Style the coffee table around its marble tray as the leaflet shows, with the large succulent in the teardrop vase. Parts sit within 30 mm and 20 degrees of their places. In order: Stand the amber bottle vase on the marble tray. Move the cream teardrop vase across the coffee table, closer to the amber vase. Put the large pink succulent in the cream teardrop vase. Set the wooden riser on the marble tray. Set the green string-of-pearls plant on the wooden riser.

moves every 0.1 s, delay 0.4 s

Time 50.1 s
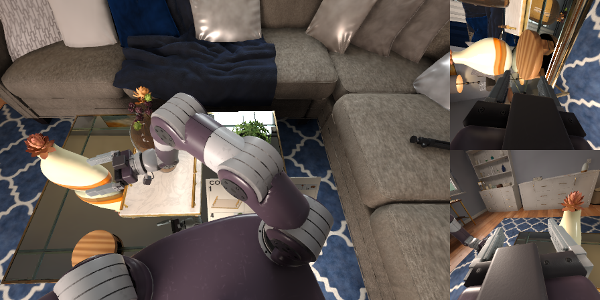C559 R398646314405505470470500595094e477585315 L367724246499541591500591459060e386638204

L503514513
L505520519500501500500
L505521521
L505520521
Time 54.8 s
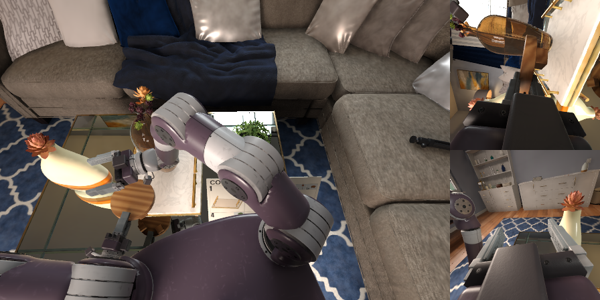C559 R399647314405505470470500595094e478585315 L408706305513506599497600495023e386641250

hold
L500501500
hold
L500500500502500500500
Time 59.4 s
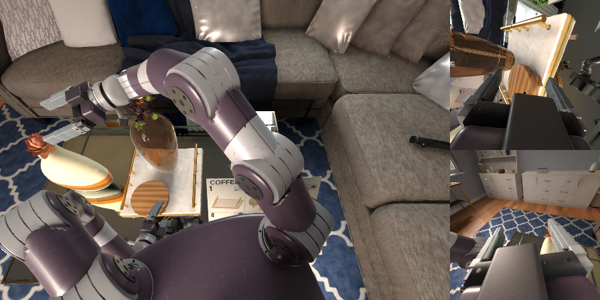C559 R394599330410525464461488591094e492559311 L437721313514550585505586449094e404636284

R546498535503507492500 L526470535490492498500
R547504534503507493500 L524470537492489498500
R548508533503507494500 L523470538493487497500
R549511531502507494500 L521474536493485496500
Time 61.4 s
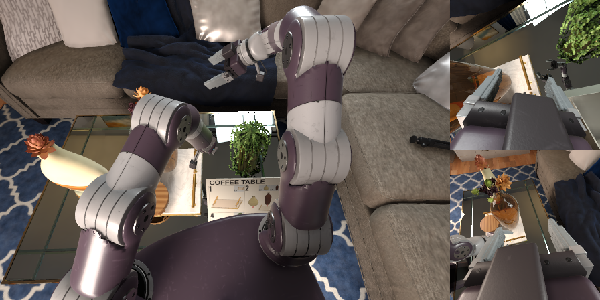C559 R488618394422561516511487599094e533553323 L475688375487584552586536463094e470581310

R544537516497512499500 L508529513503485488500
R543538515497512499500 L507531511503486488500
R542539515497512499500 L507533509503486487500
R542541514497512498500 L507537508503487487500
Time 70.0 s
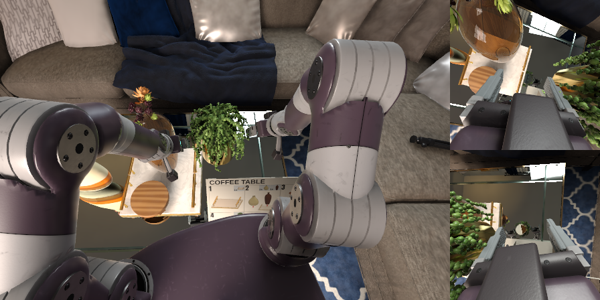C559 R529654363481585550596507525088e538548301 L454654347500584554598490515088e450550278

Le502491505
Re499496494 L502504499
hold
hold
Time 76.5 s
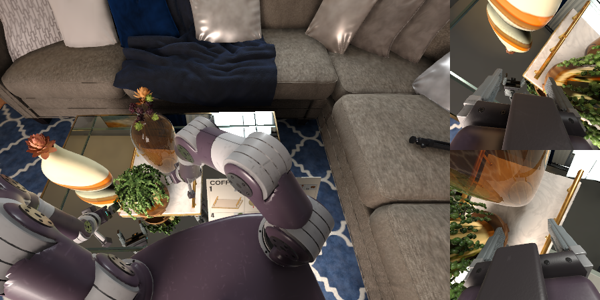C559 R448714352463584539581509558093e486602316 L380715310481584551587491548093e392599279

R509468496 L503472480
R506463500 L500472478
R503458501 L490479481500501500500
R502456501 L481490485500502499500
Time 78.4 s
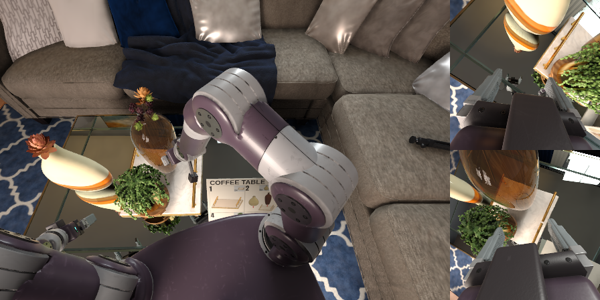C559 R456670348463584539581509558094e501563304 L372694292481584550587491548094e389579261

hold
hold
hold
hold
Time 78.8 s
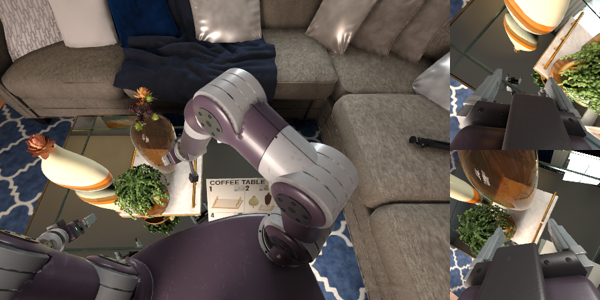C559 R456670349463584539581509558094e501563304 L372694292481584550587491548094e389579261

hold
hold
hold
hold
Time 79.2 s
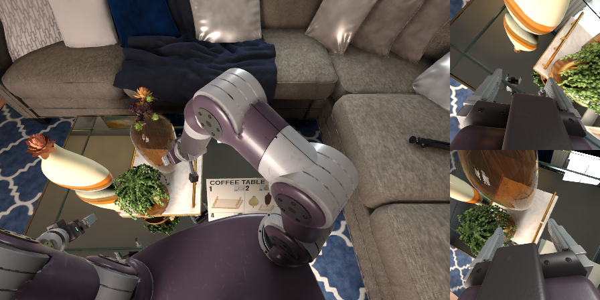C559 R456670349463584539581509558094e501563304 L372694292481584550587491548094e390579261

hold
hold
hold
hold
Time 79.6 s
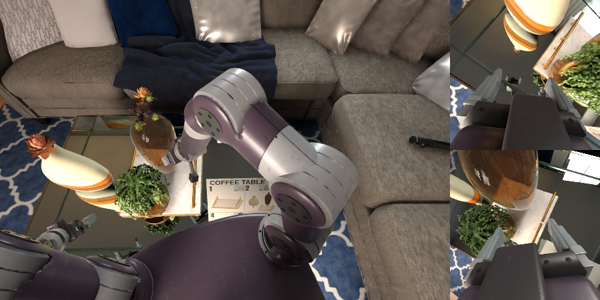C559 R456670349463584539581509558094e501563304 L372694292481584550587491548094e390579261

done
